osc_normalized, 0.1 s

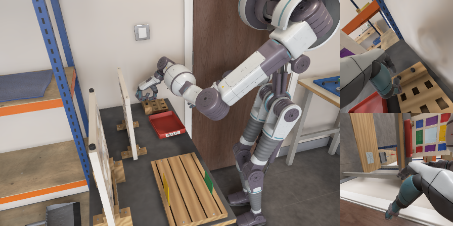R 299 -269 -20, 37 -63 -69, 86 52 -1, 119, tips 21 -14 152, 30 130 154, 6 130 154. L 634 -213 48, 5 1 -100, -99 -13 -5, 10, tips 25 -37 133, 26 -79 135, 8 -54 92. Base. Camera 643 1110 774, -9 -85 -53, -99 13 -4

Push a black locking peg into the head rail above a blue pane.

[0.000, 0.000, 0.000, 0.000, 0.000, 0.000, -1.00, 0.000, 0.000, 0.000, 0.000, 0.000, 0.000, 0.000, 0.000, 0.000, -0.006, -0.005, -0.012, 0.000, 0.000, 0.000, 0.79, 0.000, 0.000, 0.000, 0.000, 0.000, 0.000, 0.000, 0.000, 0.000, 0.000, 0.000, 0.000]
